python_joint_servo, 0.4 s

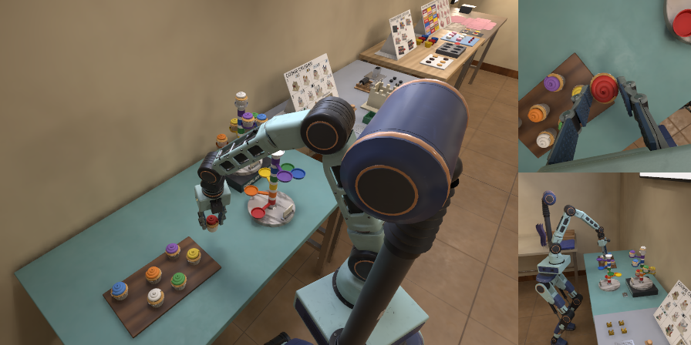R joints -36 23 0 110 -13 38 52, 450 263 168, 20 -2 -98, -10 -99 0, 46. Torso joints 327. Base. Camera -244 498 996, 66 -39 -64, -48 -88 4
arm.servo_j([-0.628, 0.408, 0.008, 1.921, -0.220, 0.670, 0.900])
arm.gripper.move(0.046)
torso.move(0.327)
base.move(0.000, 0.000, 0.000)

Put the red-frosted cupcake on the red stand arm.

arm.servo_j([-0.520, 0.411, -0.130, 1.965, -0.179, 0.653, 1.037])
arm.gripper.move(0.045)
